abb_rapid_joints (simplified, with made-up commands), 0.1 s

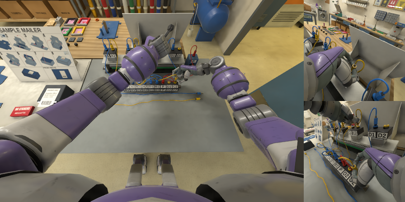R joints 50 29 -25 66 87 -69 -15, 512 -141 64, -37 59 -72, 88 47 -6, 1, tips 17 36 106, 22 58 107, 7 45 63, -10 43 55. L joints 67 -1 -51 65 -14 -68 126, 689 -36 174, 62 -43 -65, -56 -83 1, 2, tips 18 -35 106, 19 -59 107, 7 -45 62, -10 -43 56. Torso joints 487. Base. Head 0 63. Camera 119 0 559, 45 0 -89, 0 -100 0
T_ROB_R: MoveAbsJ [49.6,29.4,-24.6,65.5,87.5,-69.2,-15.5], v10, fine, tool0;
T_ROB_R: g_MoveTo 0.8;
T_ROB_R: Set_thumb [17.2,35.8,105.7];
T_ROB_R: Set_index [21.8,58.1,107.4];
T_ROB_R: Set_middle [6.5,45.2,62.6];
T_ROB_R: Set_ring [-9.9,43.2,55.1];
T_ROB_L: MoveAbsJ [67.3,-1.1,-51.0,65.4,-14.0,-68.4,125.9], v10, fine, tool0;
T_ROB_L: g_MoveTo 2.4;
T_ROB_L: Set_thumb [17.9,-34.6,106.2];
T_ROB_L: Set_index [18.8,-58.7,107.4];
T_ROB_L: Set_middle [6.6,-45.2,62.5];
T_ROB_L: Set_ring [-10.2,-43.1,55.5];
Set_torso [487.4];
Set_base [0.0,0.0,0.0];
Set_head [0.1,63.0];

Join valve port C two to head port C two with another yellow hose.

T_ROB_R: MoveAbsJ [49.8,28.9,-24.9,65.7,87.1,-68.9,-14.9], v40, fine, tool0;
T_ROB_R: g_MoveTo 0.0;
T_ROB_R: Set_thumb [18.2,39.8,104.7];
T_ROB_R: Set_index [19.8,53.1,104.4];
T_ROB_R: Set_middle [6.5,44.4,63.2];
T_ROB_R: Set_ring [-9.8,42.4,55.6];
T_ROB_L: MoveAbsJ [67.4,-1.1,-51.0,65.3,-14.0,-68.3,126.0], v10, fine, tool0;
T_ROB_L: g_MoveTo 0.0;
T_ROB_L: Set_thumb [18.4,-39.7,104.0];
T_ROB_L: Set_index [19.6,-53.8,104.8];
T_ROB_L: Set_middle [6.6,-45.2,62.4];
T_ROB_L: Set_ring [-10.2,-42.6,55.9];
Set_head [0.2,62.8];
